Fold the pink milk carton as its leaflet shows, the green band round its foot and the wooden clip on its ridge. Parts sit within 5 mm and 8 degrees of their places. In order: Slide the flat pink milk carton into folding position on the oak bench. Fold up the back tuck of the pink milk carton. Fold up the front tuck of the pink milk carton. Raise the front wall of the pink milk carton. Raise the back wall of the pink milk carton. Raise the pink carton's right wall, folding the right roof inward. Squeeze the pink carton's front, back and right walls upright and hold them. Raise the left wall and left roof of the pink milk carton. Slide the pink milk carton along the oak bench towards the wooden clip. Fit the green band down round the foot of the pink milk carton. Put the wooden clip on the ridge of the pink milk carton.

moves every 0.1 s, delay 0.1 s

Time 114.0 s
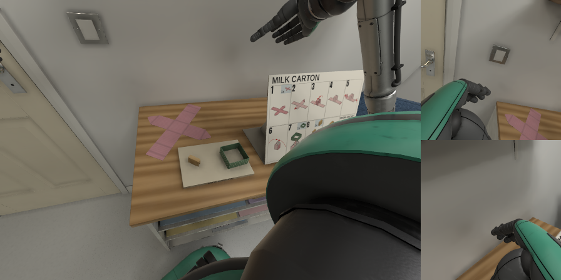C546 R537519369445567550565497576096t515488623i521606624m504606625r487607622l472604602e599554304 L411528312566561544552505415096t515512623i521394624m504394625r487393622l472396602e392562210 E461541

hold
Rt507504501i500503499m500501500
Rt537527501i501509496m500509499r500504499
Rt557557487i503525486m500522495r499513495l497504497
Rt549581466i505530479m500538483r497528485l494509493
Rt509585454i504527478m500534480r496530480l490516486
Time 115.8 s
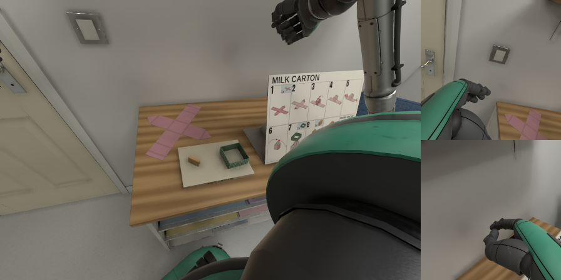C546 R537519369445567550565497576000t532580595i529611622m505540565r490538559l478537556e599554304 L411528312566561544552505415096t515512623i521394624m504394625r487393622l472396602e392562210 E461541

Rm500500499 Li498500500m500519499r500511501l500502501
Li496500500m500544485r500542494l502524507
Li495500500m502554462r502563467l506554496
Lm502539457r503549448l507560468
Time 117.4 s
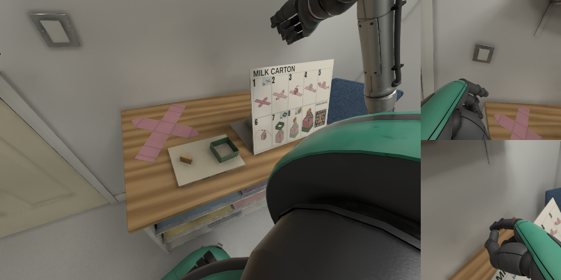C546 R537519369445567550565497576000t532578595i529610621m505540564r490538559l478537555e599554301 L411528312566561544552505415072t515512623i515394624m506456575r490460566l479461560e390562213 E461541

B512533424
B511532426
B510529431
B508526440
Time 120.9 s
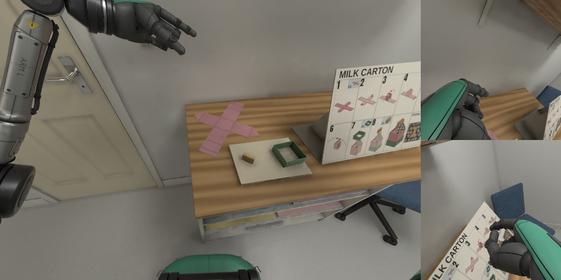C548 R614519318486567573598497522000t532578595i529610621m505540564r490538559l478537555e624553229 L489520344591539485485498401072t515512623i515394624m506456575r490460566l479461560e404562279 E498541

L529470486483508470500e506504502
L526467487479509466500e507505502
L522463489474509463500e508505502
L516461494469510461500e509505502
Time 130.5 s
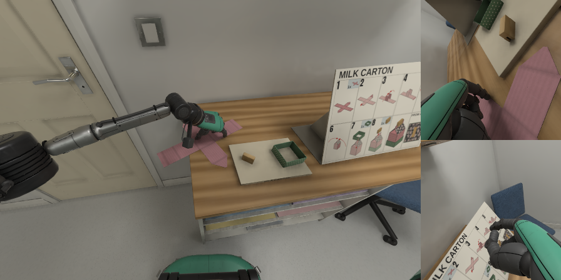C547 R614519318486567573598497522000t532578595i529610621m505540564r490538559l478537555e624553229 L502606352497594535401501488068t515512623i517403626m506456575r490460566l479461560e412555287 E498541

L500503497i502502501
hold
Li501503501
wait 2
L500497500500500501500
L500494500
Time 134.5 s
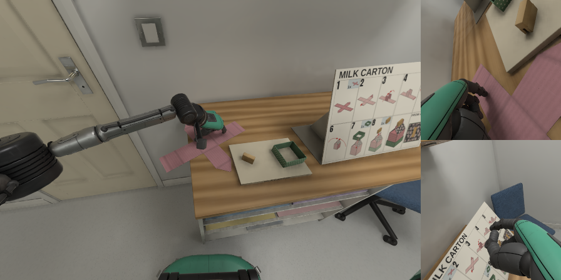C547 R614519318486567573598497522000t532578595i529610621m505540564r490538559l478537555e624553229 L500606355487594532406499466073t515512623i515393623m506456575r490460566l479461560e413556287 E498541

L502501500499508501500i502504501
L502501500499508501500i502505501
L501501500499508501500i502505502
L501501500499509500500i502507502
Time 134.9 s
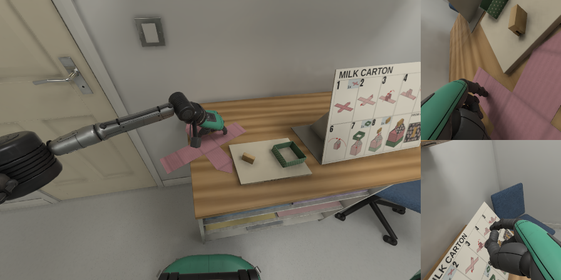C547 R614519318486567573598497522000t532578595i529610621m505540564r490538559l478537555e624553229 L501606355490594533403498476071t515512623i515396623m506456575r490460566l479461560e414555288 E498541

L501501500500509500500i502507502
L501501500500508501500i502507502
Li502507502
L500502499499503501500i502507502
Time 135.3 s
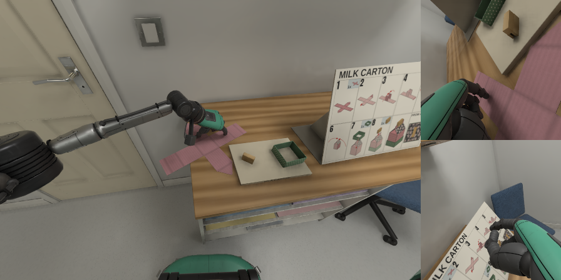C547 R614519318486567573598497522000t532578595i529610621m505540564r490538559l478537555e624553229 L502605355494594534401499487069t515512623i515401625m506456575r490460566l479461560e414556288 E498541

Li503506502
Li503506502
hold
hold
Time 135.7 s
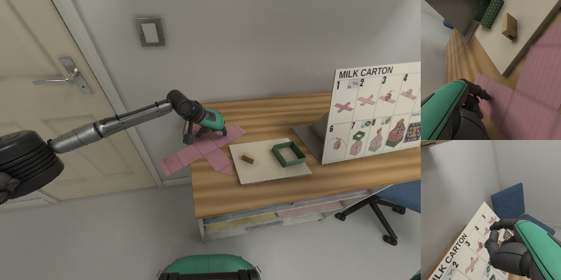C547 R614519318486567573598497522000t532578595i529610621m505540564r490538559l478537555e624553229 L502605355495594534401499489067t515512623i516403626m506456575r490460566l479461560e414556288 E498541

L498504500500500500500
L498504500500500498500i502504501
L498504499i502503500
Li502502500
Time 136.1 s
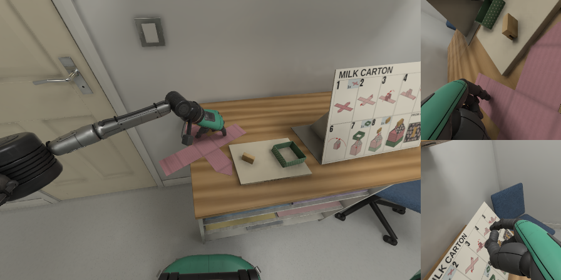C547 R614519318486567573598497522000t532578595i529610621m505540564r490538559l478537555e624553229 L502605355498594534401502489068t515512623i516403626m506456575r490460566l479461560e413556287 E498541

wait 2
Li501503501
L499503500500500501500
L499504500500500499500i501504501
hold
L499504500500500500500
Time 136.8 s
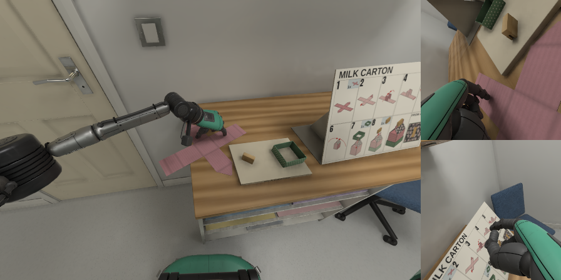C547 R614519318486567573598497522000t532578595i529610621m505540564r490538559l478537555e624553229 L502606355500594535401504489068t515513623i516403626m506456575r490460566l479461560e412557286 E498541

hold
hold
L499503500i501504501
L499503501499503500500
L500503502499506500500t501499500
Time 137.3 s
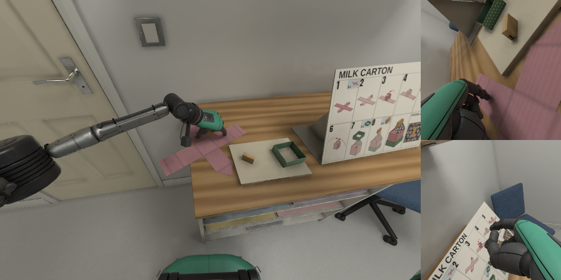C547 R614519318486567573598497522000t532578595i529610621m505540564r490538559l478537555e624553229 L502606355500594535401504489068t515513623i516403626m506456575r490460566l479461560e412557286 E498541

L500502504500508501500
L501502504500509501500
L501502505500509500500t500497501i501502500
L501502504499509500500i501501500
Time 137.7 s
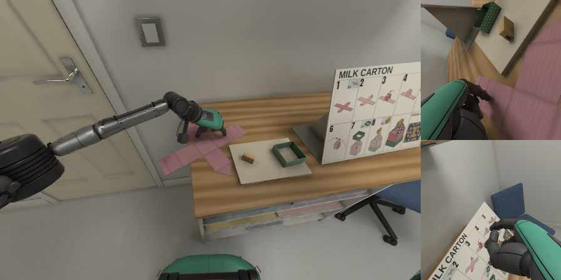C547 R614519318486567573598497522000t532578595i529610621m505540564r490538559l478537555e624553229 L503606357504594534400504500067t516513622i516406626m506456575r490460566l479461560e415557287 E498541

L501502504499509500500i501500500
L502502504500510500500
L502502505500510500500
L502501505500509500500t499497500i500499500
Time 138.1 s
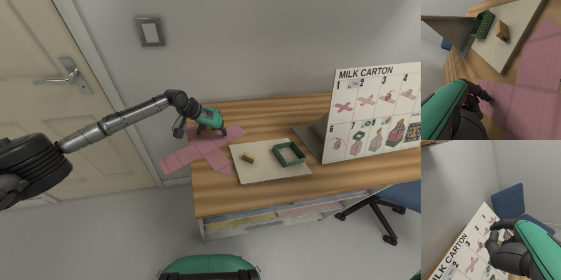C547 R614519318486567573598497522000t532578595i529610621m505540564r490538559l478537555e624553229 L503605358508594534401504513066t516513623i516406626m506456575r490460566l479461560e418558289 E498541

L502501504500509500500
L503501504500509500500i500499500
L503501504500509500500t500496501i500495499
L502501504500509500500t500496501i499491498
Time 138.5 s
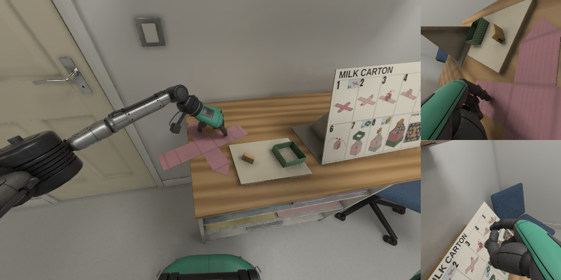C547 R614519318486567573598497522000t532578595i529610621m505540564r490538559l478537555e624553229 L504606360512594532403504525066t515511622i516405626m506456575r490460566l479461560e423558290 E498541

L502501503500507500500t500495501i499491498
L501501502t501498500
hold
Lt501499501
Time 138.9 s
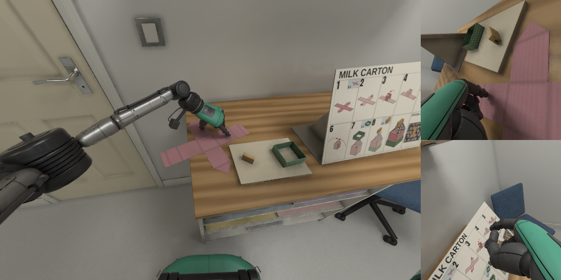C547 R614519318486567573598497522000t532578595i529610621m505540564r490538559l478537555e624553229 L505606361514594532405503532067t515508623i515396624m506456575r490460566l479461560e425557291 E498541

hold
hold
hold
Lt502500499
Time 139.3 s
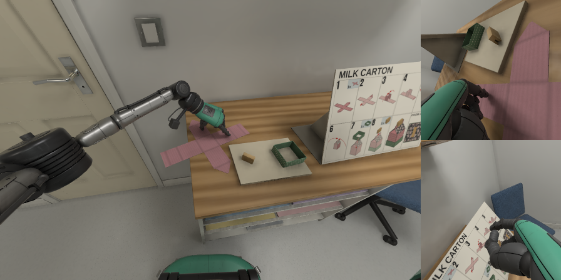C547 R614519318486567573598497522000t532578595i529610621m505540564r490538559l478537555e624553229 L505605361514594532405503532067t515508624i515396624m506456575r490460566l479461560e425557291 E498541

hold
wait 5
Lt502499500
hold
Lt503499501
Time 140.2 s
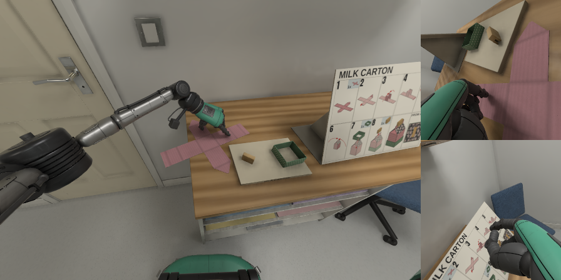C547 R614519318486567573598497522000t532578595i529610621m505540564r490538559l478537555e624553229 L505606361514594532405503532068t515509623i515396624m506456575r490460566l479461560e425557291 E498541

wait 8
Lt503500500
hold
L500498500
L500492500
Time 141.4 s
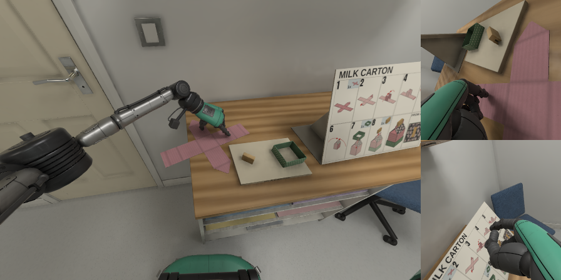C547 R614519318486567573598497522000t532578595i529610621m505540564r490538559l478537555e624553229 L505605361514594532405503532067t516508623i515396624m506456575r490460566l479461560e425557291 E498541

L500489500
Re497507509 L500492500t498503500
R499500500e495512515
Re494513517 Lt498503500
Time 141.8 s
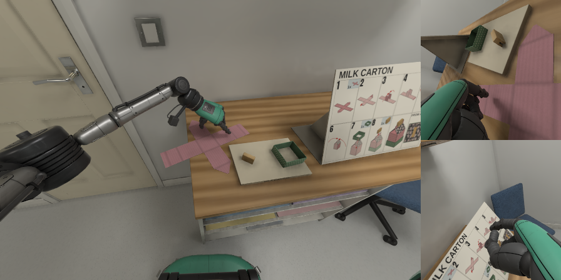C547 R614519318486567573598497522000t532578595i529610621m505540564r490538559l478537555e623556232 L505602361514594532405503532070t516511623i515396624m506456575r490460566l479461560e425556292 E498541

Re494513517 Lt499501500
Re492513519
R499500500e491513520
R499499500e490513521
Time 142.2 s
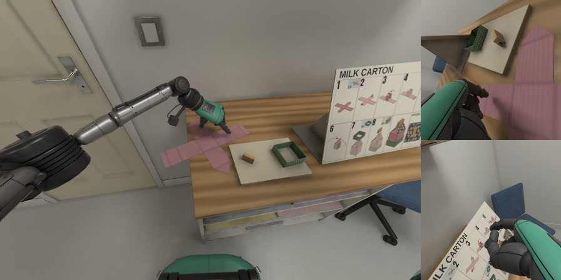C547 R614519318486567573598497521000t532578595i529610621m505540564r490538559l478537555e620561240 L505602361514594531405503532071t515512623i515396624m506456575r490460566l479461560e425556291 E498541

R499500501500499500500e490511519 L499499499499499500500t500497501i500504501
Re495505509 L497496496499495499500t500491501i500509501
R500500500 L494492492499491499500t500486501i500512500
Re504496494 L492488487498487499500t500487499
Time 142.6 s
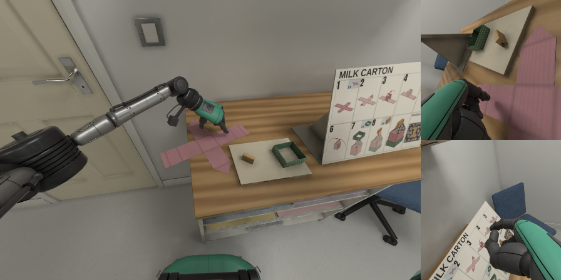C548 R614519318485567573598498522000t532578595i529610621m505540564r490538559l478537555e618564244 L504601359513594531404505526056t516503625i515407627m506456575r490460566l479461560e421556290 E498541

R499499499500500499500 L490485484497484499500t500490494i500504497
R496500504499497497500e505494492 L490487483496482498500t500489488i500506490
R493499510499494495500e505492493 L491492485496481498500t500489484i501511482
R488500516499490492500e504492495 L492498487496481498500t500490488i501510485
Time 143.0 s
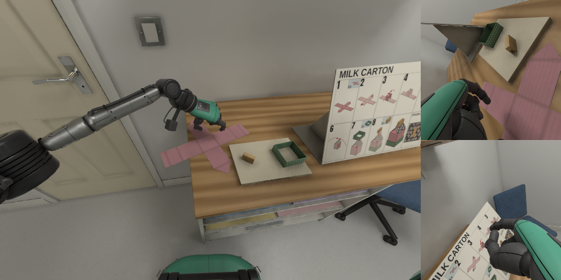C547 R612519320485568572596494526000t532578595i529610621m505540564r490538559l478537555e620561242 L499596353507595529400508501034t516487613i516419615m506456575r490460566l479461560e410555286 E498541

R484500520498486489500e504492498 L492502488497482498500t501489493i501509492
R482501521498485488500e504491499 L492502488497482498500t501491498i501510499
R481502520498485488500 L493502488496482499500t501496500i501505500
R480504519498485488500 L493501488496482499500i501505500
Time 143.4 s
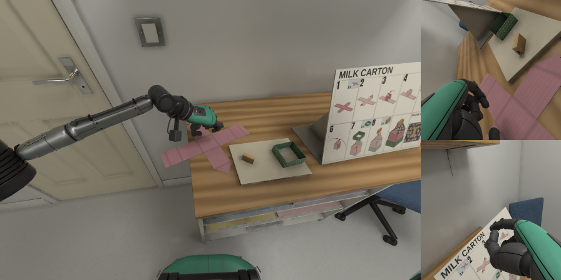C547 R605520328482573566587480545000t532578595i529610621m505540564r490538559l478537555e622557241 L496597347503597526404510475018t517476607i517430608m506456575r490460566l479461560e403554282 E498541

R479505518498485488500 L492501488497482498500t500501500
R477506516498485489500 L492502488497482498500t500500499i500502500e490500492
R476507513498484489500e501496503 L492502488496482499500t500501499e492500493
R476509512498484488500e500498503 L492502488496481499500t500497499i500504499m500500498r500500499l500500499e493502493
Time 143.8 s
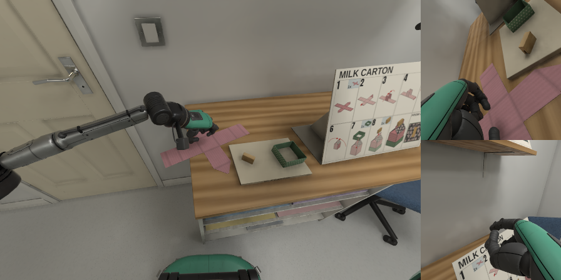C547 R596523335482579559570469564000t532578595i529610621m505540564r490538559l478537555e623554241 L492597342499598521414510450017t517477606i517432608m506456575r490460566l479461560e399555278 E498541

R475510510498485488500 L492502488497481498500t500497500i499500500m500500499r499500500l501500500
R475511508498485489500 L492501488497481498500i500502499r500500499
R475512505499485489500 L492502488497482499500i500498500m500500501r500500501
R475513504499485489500 L493502488497482499500
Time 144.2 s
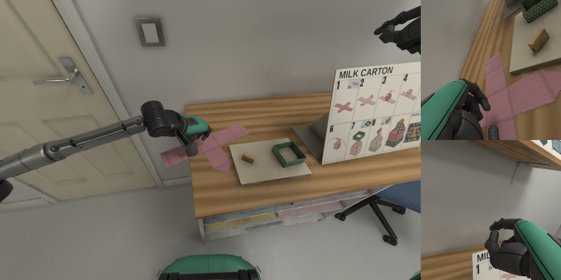C547 R586528338484584552549461578000t532578595i529610621m505540564r490538559l478537555e623552242 L489599337497599516431509429014t517474606i517434607m506456573r490460566l479461560e397557275 E498541

R474514503498485488500 L492502488496482499500
R474515502498485489500 L492501488496482498500
R473515503498485490500 L492502488496482499500
R470516507499483492500e504482500 L492502488497482499500r500500499
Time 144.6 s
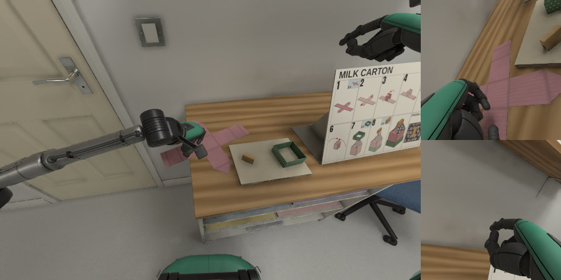C547 R575535340487588546524458587000t532578595i529610621m505540564r490538559l478537555e624548241 L486600332496599509452506413014t517474606i517432607m506456574r490460567l479461560e396560273 E498541

R469516512500482494500e504479502 L492502488497482499500
R468518514500481496500e499492510 L491502488497482499500
R467517515500481496500 L491502488497482499500
R467518514500481496500 L491503486496482499500
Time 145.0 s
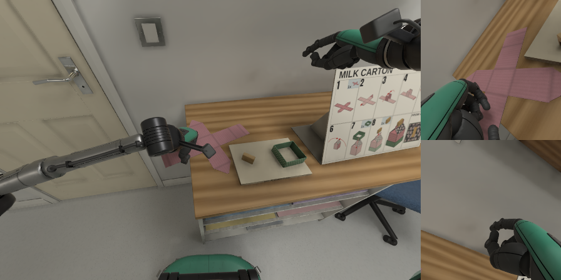C547 R562543345483590541496458591000t532578595i529610621m505540564r490538559l478537555e624545246 L482601327497600504476503403014t517474606i517432607m506456574r490460566l479461560e397562272 E498541

R467519512500481497500 L490503485496482499500e500503499
R468519510499481497500 L489503484496482499500
R470519508500481496500 L488503483497482499500
R471519507500481496500 L488504483497482499500
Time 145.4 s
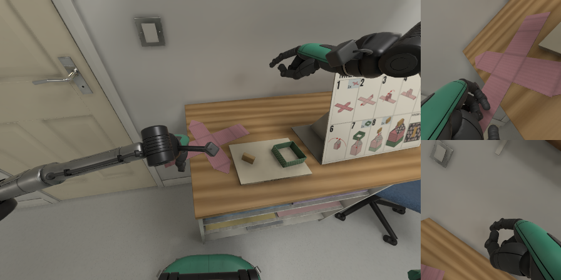C548 R548551349478591535469460586000t532578595i529610621m505540564r490538559l478537555e619554255 L477602320499600498503498400014t517474606i517432607m506456574r490460566l479461560e397564271 E498541

R473520506500481496500 L489505484497484499500
R474520504500481496500 L492509488497488499500
R475520503500481497500 L495513493498492499500
R477520502500481497500 L497517497
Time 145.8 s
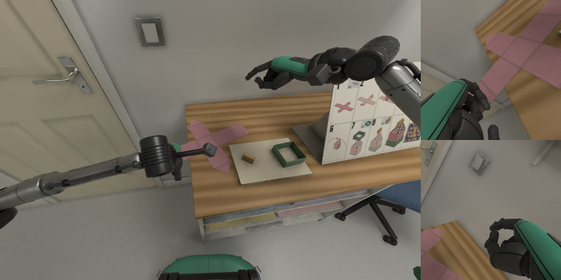C547 R537560351474593527445463575000t532578595i529610621m505540564r490538559l478537555e613559262 L474606314502600494521494402014t517474606i517432607m506456574r490460566l479461560e396566269 E498541

R479520502500481496500 L499518500
R480521501499481496500 L500515500
R481521500499481496500 L500510501
R483521500500481496500 L498505503
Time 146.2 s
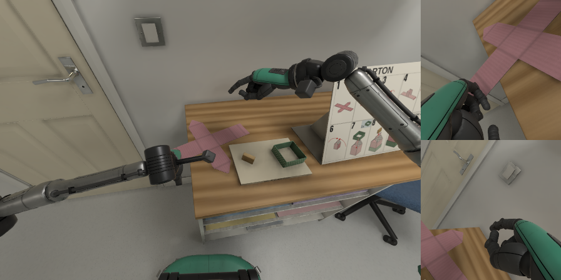C547 R529569351473594519425467557000t532578595i529610621m505540564r490538559l478537555e607563268 L474612315502600494522494403014t517474606i517432607m506456574r490460566l479461560e396568267 E498541

R485522502500482497500 L497501505
R486525504500482498500 L496499507
R486526506500481499500 L495499509
R487527506500481499500 L494500510
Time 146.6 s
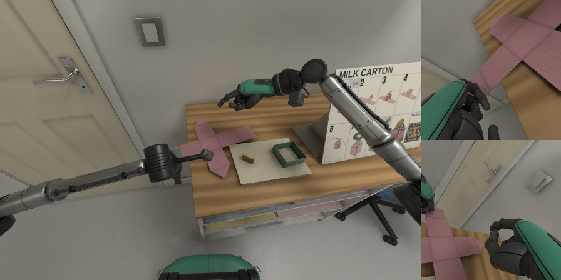C547 R523579352472595511411470535000t532578595i529610621m505540564r490538559l478537555e599567274 L472612317502600494522494403014t517474606i517432607m506456574r490460566l479461560e396568267 E498541

R489527507500481499500 L493500510e496493501
R492527507500481499500 L493500510500501500500
R494527506500481499500 L493499510
R495526506500482498500 L494500509500501500500
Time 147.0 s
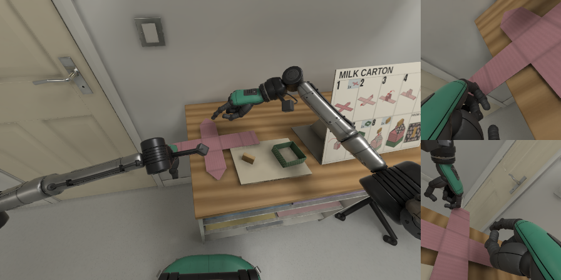C547 R519591355471596502405471509000t532578595i529610621m505540564r490538559l478537555e589568281 L469612322501600494521494402014t517474606i517432607m506456574r490460566l479461560e394565267 E498541

R495525505501484498500 L494500508
R493523503501489499500 L495500508500501500500
R492521500500494500500 L495499509
R494516499 L495499509
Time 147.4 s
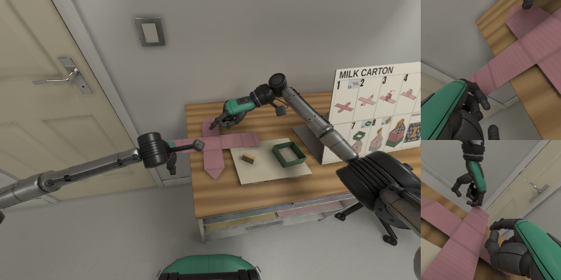C547 R516601356472596498404472492000t532578595i529610621m505540564r490538559l478537555e580568286 L467612325501600494520494402014t517474606i517432607m506456574r490460566l479461560e394564267 E498541

R496510499 L495500508
R498504500 L496500507500501500500
L497499505
hold
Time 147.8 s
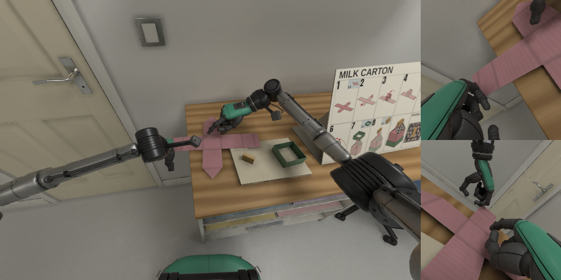C547 R515604356472596497404472492000t532578595i529610621m505540564r490538559l478537555e579569286 L465612328501600494519494402014t517474606i517432607m506456574r490460566l479461560e393564267 E498541

hold
L500500500
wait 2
R502500497500501500500 L501495496
R504500495500503500500 L502489492
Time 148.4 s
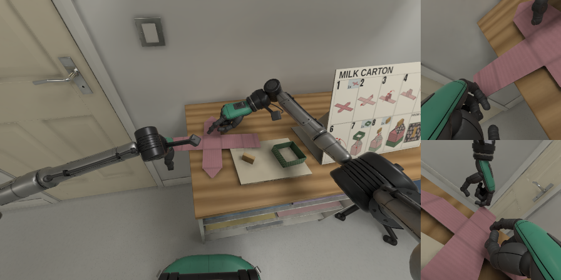C547 R515604356472596498404472492000t532578595i529610621m505540564r490538559l478537555e580570285 L465612328501600494519494402014t517474606i517432607m506456574r490460566l479461560e393564267 E498541

R508501493500505500500 L505479488
R510502491500507500500 L511473485500501500500
R512502489500507500500 L524477486499504500500
R512503488500507500500 L537486489499507500500e522504521
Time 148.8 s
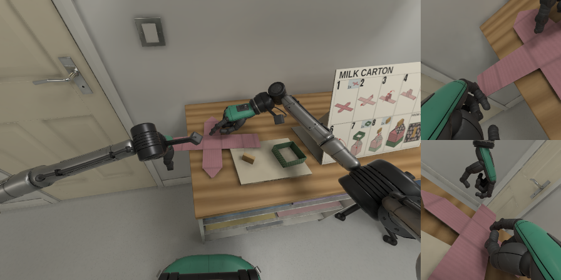C547 R518604353473596500404473500000t532578595i529610621m505540564r490538559l478537555e587572279 L468604323501600494518494402014t517474606i517432607m506456574r490460566l479461560e394563269 E498541

R512503489500508500500 L546494490498508500500e530506525
R511503490500507500500 L548497491498508500500e534508525
R509503492500505500500 L549498490498508500500e537508523
R506505493500504500500 L548499490499508500500
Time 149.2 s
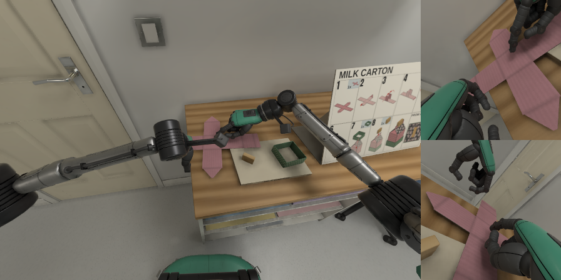C548 R523605348473596503404473509000t532578595i529610621m505540564r490538559l478537555e593574273 L487601319500600491507491401014t517474606i517432607m506456574r490460566l479461560e408566279 E498541

R503504497 L539502492499507499500
R501504499 L527508494499505499500
R500502500 L513511497
L504511499
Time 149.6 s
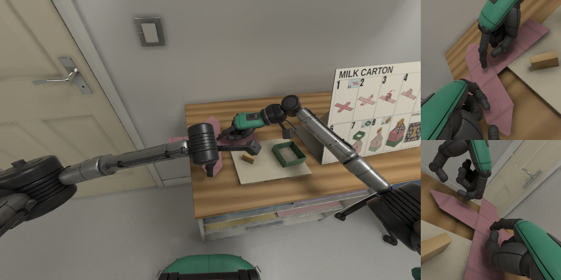C547 R524607347473596504405473512000t532578595i529610621m505540564r490538559l478537555e595575271 L502603316500599490498490401014t517474606i517432607m506456574r490460566l479461560e418569283 E498541

L500507500500500500500
hold
hold
hold
R500503500 L500502500
